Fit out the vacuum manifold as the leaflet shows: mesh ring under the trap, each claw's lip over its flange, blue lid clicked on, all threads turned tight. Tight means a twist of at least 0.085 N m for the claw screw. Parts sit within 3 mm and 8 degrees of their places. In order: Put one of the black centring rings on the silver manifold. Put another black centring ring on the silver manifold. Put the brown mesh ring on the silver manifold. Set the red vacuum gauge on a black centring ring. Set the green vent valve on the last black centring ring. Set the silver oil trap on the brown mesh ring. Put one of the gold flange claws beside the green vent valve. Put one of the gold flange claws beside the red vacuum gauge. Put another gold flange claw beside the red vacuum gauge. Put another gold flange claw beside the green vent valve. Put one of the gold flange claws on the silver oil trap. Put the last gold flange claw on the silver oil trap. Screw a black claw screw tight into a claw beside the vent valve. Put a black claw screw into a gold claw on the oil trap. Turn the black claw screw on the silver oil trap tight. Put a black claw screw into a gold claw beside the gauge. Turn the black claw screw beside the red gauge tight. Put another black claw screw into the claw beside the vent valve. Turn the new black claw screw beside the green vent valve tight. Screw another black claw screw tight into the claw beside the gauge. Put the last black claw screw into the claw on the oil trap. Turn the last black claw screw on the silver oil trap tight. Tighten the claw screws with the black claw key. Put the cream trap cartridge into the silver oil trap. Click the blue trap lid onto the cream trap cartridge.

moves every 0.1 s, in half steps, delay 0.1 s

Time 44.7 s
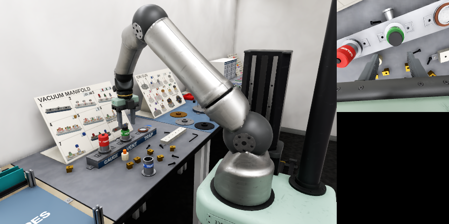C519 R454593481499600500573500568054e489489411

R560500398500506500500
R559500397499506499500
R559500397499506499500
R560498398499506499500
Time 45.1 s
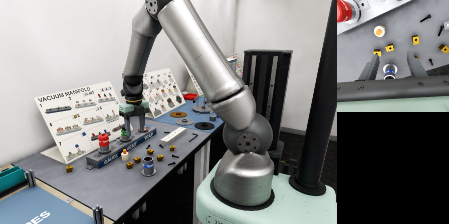C519 R468593458499600500576500565054e501476397

R555500404499504499500
R547506416499504499500
R532524444
R518540472499502499500
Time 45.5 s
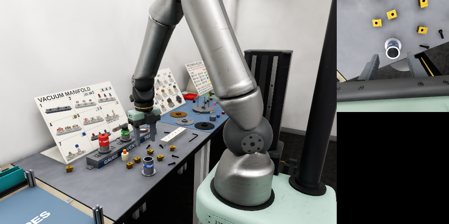C519 R478596440499600500578501562054e512470389

R504544490
R502538496
R500522500
hold
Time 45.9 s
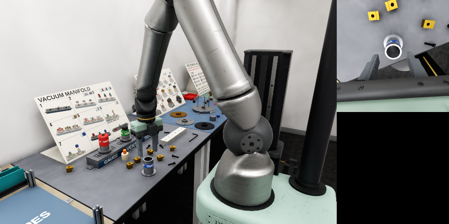C519 R479604439500600500578500562054e506473392

hold
R500510500
R501524501
R501538501
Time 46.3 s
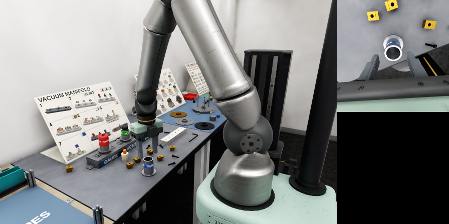C519 R479606439500600500578500562054e504474393

R500544500
R500540500
R500528500
R500514500
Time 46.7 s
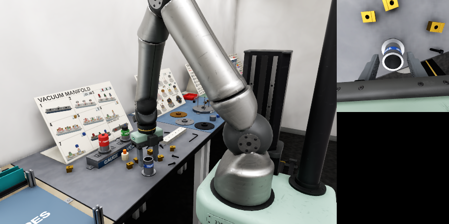C519 R479614439500600499579500562054e498478397

hold
hold
R500500500500500500460
R500500500500500500460
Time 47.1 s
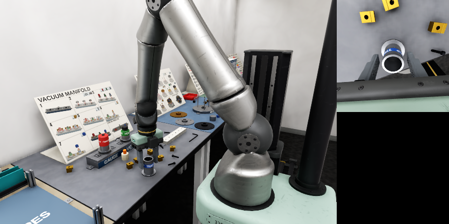C519 R479615439500600500578500562037e498478398

R500500500500500500463
hold
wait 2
R500482500
R500462503
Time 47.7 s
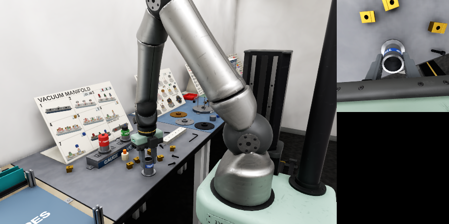C519 R479614439500600499579500562037e499477397

R497442517
R493432537500502500500
R488448569500506500500
R482472597501506499500
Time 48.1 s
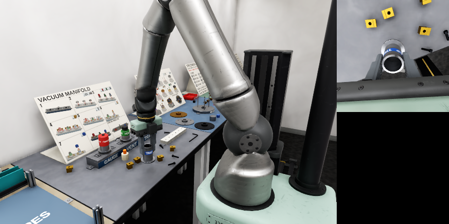C519 R478601447500600500580501560037e504474395

R479490614500506500500
R480498618500508500500
R479500620501508501500
R477500618501506501500
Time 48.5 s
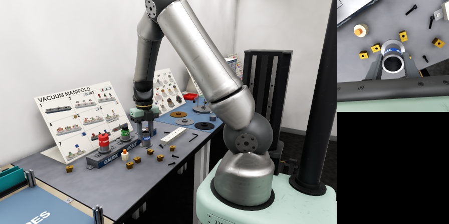C519 R473600473500600499583500556037e495483408

R481498620501506501500
R480500621500508500500
R479500620500508500500
R479500617501506501500
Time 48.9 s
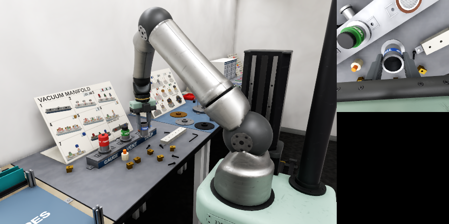C519 R468600500500600499586500551037e489497425

R482500606501506501500
R485502589
R490508556501502501500
R495514527
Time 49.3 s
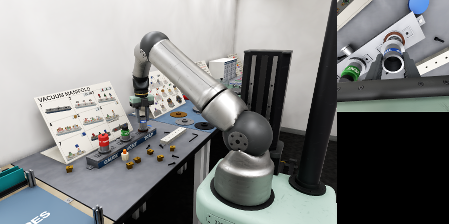C519 R465601519500600499587501549037e489510438

R497510508503502500500
R499502501
R500498497500500500500
R500498500
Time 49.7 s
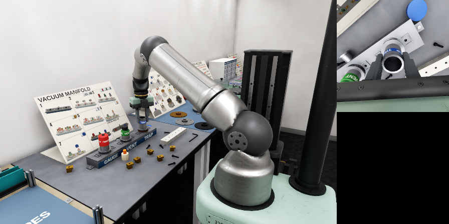C519 R465602520500600500588500548037e488511439

hold
hold
R500504500
R500510500
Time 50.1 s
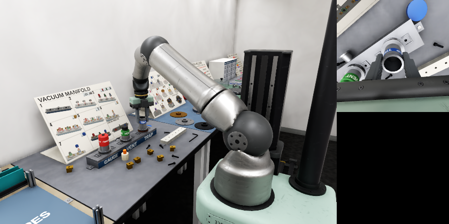C519 R465603520500600500588500548037e488512439

R500508500
R501504499
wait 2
R501500499
R501498499
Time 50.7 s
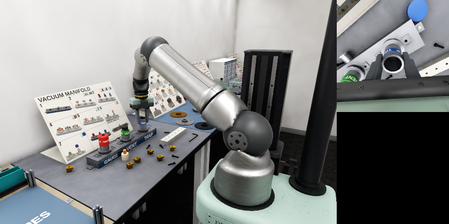C519 R465603520500600500588500548037e488512439

R501498499
R500500500
hold
R500500500
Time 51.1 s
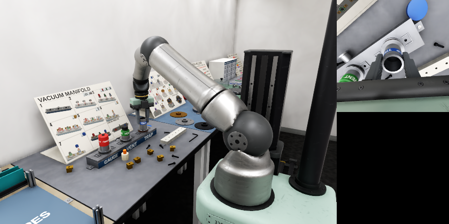C519 R465604520500600500588500548037e488512439

hold
hold
R500500500500500500515
hold
hold
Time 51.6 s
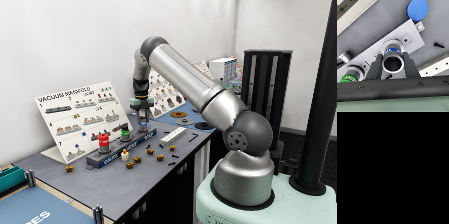C519 R465604520500600500588500548052e488512439

hold
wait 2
R500484500
R500468500
R502454493500506500500
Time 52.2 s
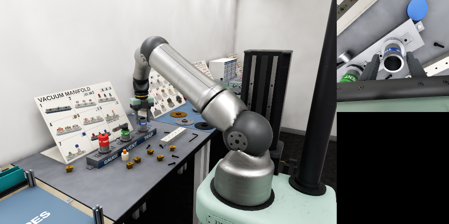C519 R465601520500600500588500548052e489510439

R508452482500514500496
R518466455500534500500
R529488429500554500492e489450436
R535498409499570499500
